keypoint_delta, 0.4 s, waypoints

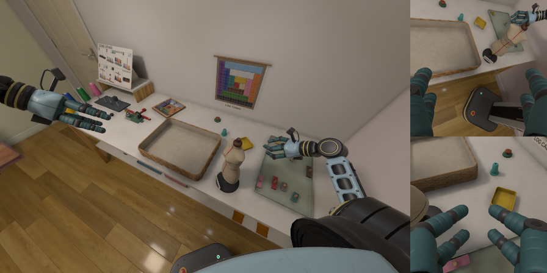R 301 499 400, -54 63 55, 71 0 70, 24, tips 19 -20 131, 19 20 131, -19 20 131, -19 -20 131. L -310 264 314, 70 68 24, 63 -41 -66, 112, tips 19 66 131, 19 -66 131, -19 -66 131, -19 66 131. Base. Camera 699, 0 73 68, 100 0 0

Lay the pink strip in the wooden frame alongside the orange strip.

R485616435499503493490503489i500500500m500501500r500501500 L500500500
